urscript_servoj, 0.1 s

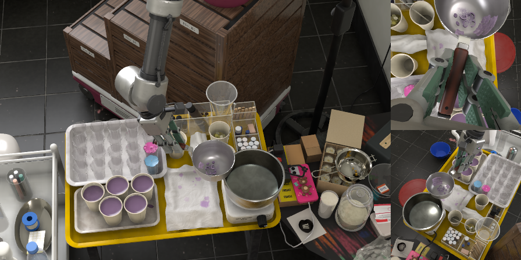R joints 73 49 101 37 39 52, 450 -571 745, 35 16 -92, 41 -91 0, 18. Camera 1119 -1326 2236, -36 45 -82, 79 62 0
servoj([1.2757, 0.8507, 1.7606, 0.6488, 0.6858, 0.9008])
rq_move(213)

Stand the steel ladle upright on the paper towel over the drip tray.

servoj([1.3613, 0.8954, 1.7843, 0.7396, 0.6149, 0.8772])
rq_move(255)
